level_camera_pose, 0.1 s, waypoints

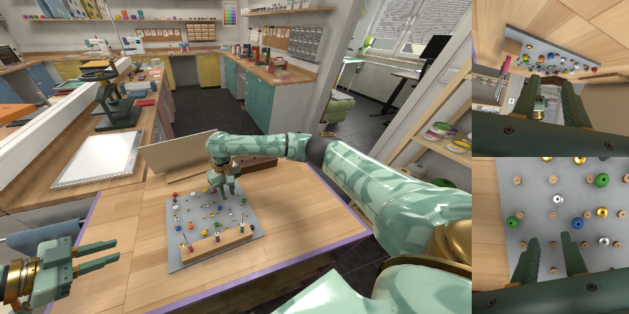R -31 492 359, 9 98 -15, -84 0 -54, 28. L -313 440 147, 63 57 53, -64 1 76, 30. Base. Head -25 41. Camera 551, 0 65 76, 100 0 0
R492623340509598485416500446028 L422610287563557553436501576030 B500500500 E500500

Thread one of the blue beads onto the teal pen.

R487623335502598483401500489028 L422610287563557552436500577030 B500501500 E501500
